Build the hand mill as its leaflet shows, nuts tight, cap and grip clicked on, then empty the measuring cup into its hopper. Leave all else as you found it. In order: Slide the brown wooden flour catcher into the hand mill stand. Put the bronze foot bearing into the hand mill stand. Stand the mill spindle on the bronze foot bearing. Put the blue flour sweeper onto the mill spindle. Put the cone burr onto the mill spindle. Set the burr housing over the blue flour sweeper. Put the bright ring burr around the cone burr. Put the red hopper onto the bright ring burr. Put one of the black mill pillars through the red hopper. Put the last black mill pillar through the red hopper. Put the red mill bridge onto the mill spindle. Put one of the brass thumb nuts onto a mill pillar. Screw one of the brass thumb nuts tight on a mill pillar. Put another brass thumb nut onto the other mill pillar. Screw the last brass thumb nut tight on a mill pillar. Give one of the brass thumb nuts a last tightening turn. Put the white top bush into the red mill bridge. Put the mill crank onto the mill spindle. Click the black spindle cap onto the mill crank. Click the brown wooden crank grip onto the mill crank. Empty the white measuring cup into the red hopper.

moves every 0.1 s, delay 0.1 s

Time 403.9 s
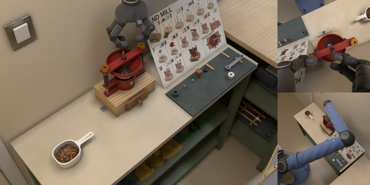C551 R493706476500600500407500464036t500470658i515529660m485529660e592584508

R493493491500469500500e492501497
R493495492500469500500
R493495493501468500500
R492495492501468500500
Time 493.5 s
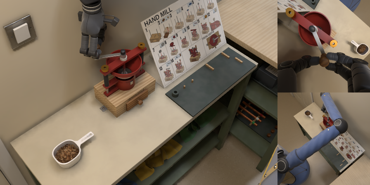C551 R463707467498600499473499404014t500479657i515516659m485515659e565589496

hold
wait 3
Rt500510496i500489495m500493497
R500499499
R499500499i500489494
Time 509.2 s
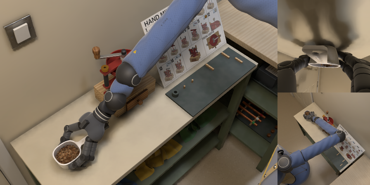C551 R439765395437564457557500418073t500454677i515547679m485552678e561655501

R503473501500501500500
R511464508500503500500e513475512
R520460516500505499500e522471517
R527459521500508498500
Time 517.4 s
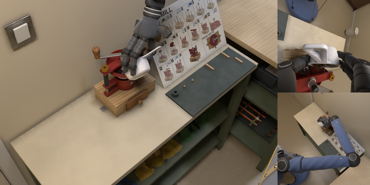C551 R500713452476583450447446435073t500455677i515547679m485552678e624613523

R498498500495502496500e496502500
R498498500495502497500
R498498500495502498500
R498498500495503497500
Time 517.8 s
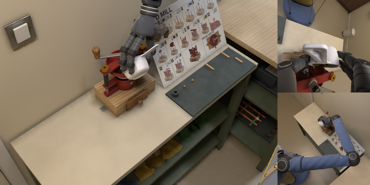C551 R499712453480581444442444440073t500455677i515547679m485552678e622614523

R497498500495504497500
R497498500495504497500
R498499500495504497500
R498498500494503498500
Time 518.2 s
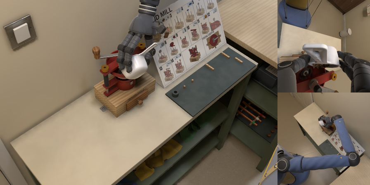C551 R498712453480577439437443448073t500455677i515547679m485552678e622616523

R498498500494504498500
R498498500495504498500
R497498500495504498500
R497498500494504498500
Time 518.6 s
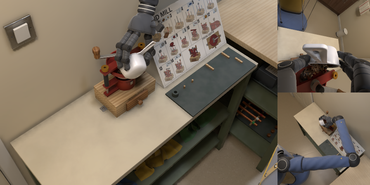C551 R497712454479572434432441456073t500455677i515547679m485552678e623620524

R498498500494505497500
R499498501494505498500
R499497501494504498500
R499498501494504498500
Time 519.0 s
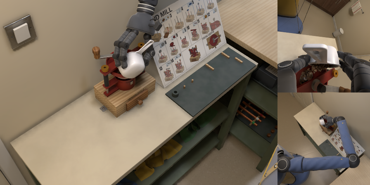C551 R495711454477567430427440466073t500455677i515547679m485552678e625623524

R498499501495505498500e505506501
R499498502495505499500
R500497502494505499500
R500498502494505499500
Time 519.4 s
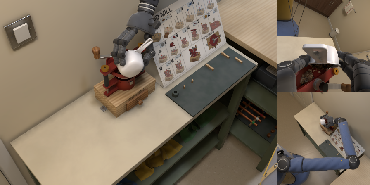C551 R495711456474562426424440476073t500455677i515547679m485552678e628626525

R500499502494505498500
R499498502494506499500
R500499501494506499500
R501498502494506499500
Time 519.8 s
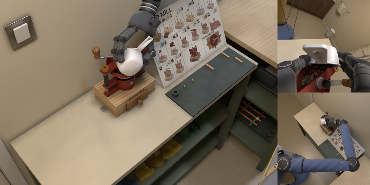C551 R494711457470556423421440488073t500455677i515547679m485552678e632631525

R501498502494507499500
R500498502494507500500
R501499502494507500500
R500498502493507500500
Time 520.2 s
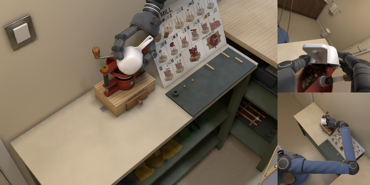C551 R494710458463550422419441501073t500455677i515547679m485552678e638636525

R500499501493507500500
R500498502494508500500
R501498502494508500500
R501498500494508501500
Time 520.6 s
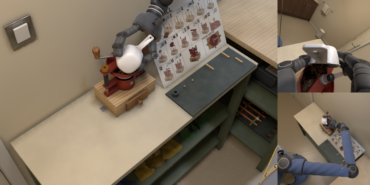C551 R494710460455543422420442515073t500455677i515547679m485552678e644641525

R501497500494508501500
R501497501494509501500
R501496501493509501500
R501495501492509502500
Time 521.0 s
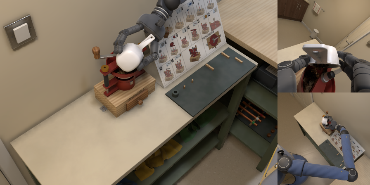C551 R494709461445536424423444529073t500455677i515547679m485552678e652645524

R501493502491510502500
R502492503490509503500e518508497
R503493502489508503500
R502494502490506503500
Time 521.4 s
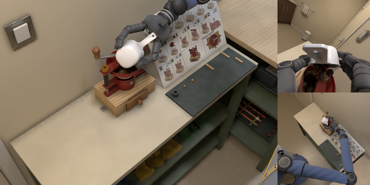C551 R494707462435525428429447547073t500455677i515547679m485552678e659649523

R501496502491504503500
hold
R500499499
R500498499499500501500
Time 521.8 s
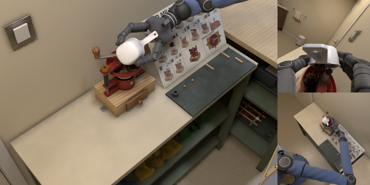C551 R494705464430514430434451557073t500455677i515547679m485552678e663652522

hold
hold
hold
hold
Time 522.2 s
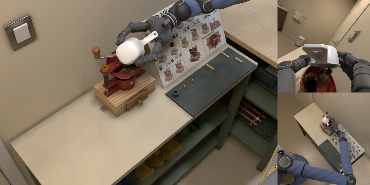C551 R494705464429513430434451557073t500455677i515547679m485552678e663653522

hold
hold
hold
hold
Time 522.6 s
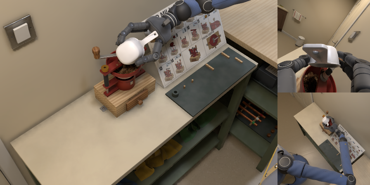C551 R494705464429513430434451557073t500455677i515547679m485552678e663653522

hold
hold
R500500497505496499500
R499502494511492498500
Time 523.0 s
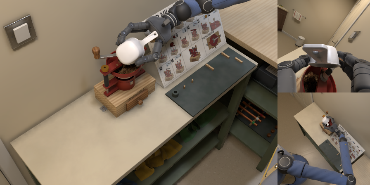C551 R494705464430513430434451557073t500455677i515547679m485552678e663653522

R497503492516488497500
R498505491520485496500
R499503490521481497500
R500501491521479499500e455467506
